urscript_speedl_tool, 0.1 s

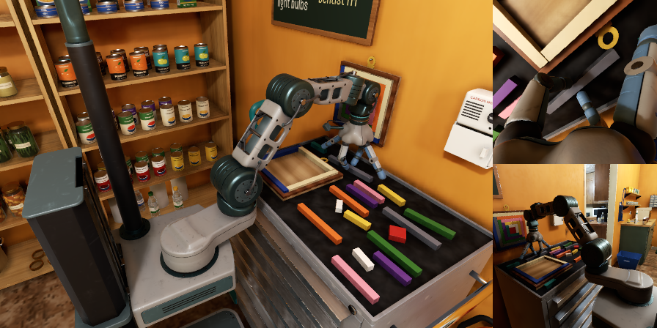R 350 579 902, 0 100 0, 82 0 57, 19, tips 0 -19 157, 124 0 139, 0 19 158, -124 0 138. Base. Camera 1567, -1 54 84, 100 2 0

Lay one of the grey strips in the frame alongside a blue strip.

speedl(in_tool([0.001, 0.001, 0.016, 0.00, 0.00, 0.00]), a=5)
rq_move(236)
set_thumb([0.000, 0.000, 0.000])
set_index([0.000, 0.000, 0.000])
set_middle([0.000, -0.007, -0.010])
set_ring([0.000, 0.000, 0.000])
set_base([0.000, 0.000, 0.00])
